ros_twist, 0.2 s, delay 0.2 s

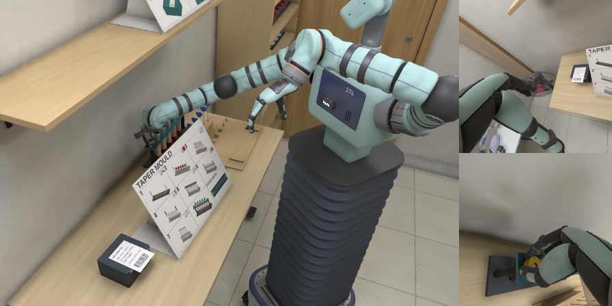R 539 -479 129, -11 2 -99, 1 -100 -2, 16, tips 16 24 104, 21 50 104, 0 56 105. L 441 116 550, 0 0 -100, -100 0 0, 81, tips 13 10 103, 18 -89 104, 3 -90 105. Base. Camera 948 743 1067, -43 -67 -61, -86 51 5

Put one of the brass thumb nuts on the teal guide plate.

right_twist: {linear: {x: -0.007, y: 0.003, z: 0.001}, angular: {x: -0.01, y: -0.42, z: 1.47}}
right_gripper: {position: 0.026}
right_thumb: {thumb_x: -0.006, thumb_y: -0.026, thumb_z: 0.001}
right_index: {index_x: 0.003, index_y: 0.034, index_z: 0.002}
right_middle: {middle_x: 0.002, middle_y: 0.018, middle_z: 0.000}
left_twist: {linear: {x: 0.002, y: 0.001, z: -0.001}, angular: {x: 0.00, y: 0.00, z: 0.00}}
left_gripper: {position: 0.081}
left_thumb: {thumb_x: 0.000, thumb_y: 0.000, thumb_z: 0.000}
left_index: {index_x: 0.000, index_y: 0.000, index_z: 0.000}
left_middle: {middle_x: 0.000, middle_y: 0.000, middle_z: 0.000}
cmd_vel: {linear: {x: 0.000, y: 0.000}, angular: {z: 0.00}}
